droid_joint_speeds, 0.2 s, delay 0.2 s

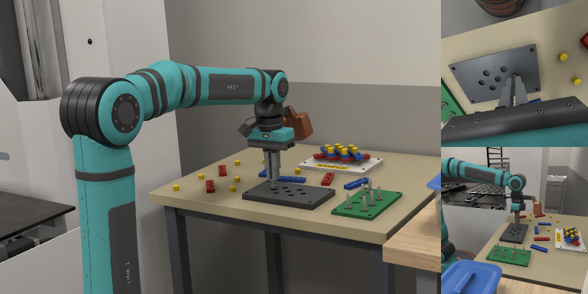R joints -13 -1 102 0 79 0, 631 127 54, 0 0 -100, -21 98 0, 6. Camera -495 -1001 549, 63 74 -25, 74 -66 -8

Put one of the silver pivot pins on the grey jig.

[0.01, 0.00, 0.00, 0.00, 0.00, -0.01, 1.00]
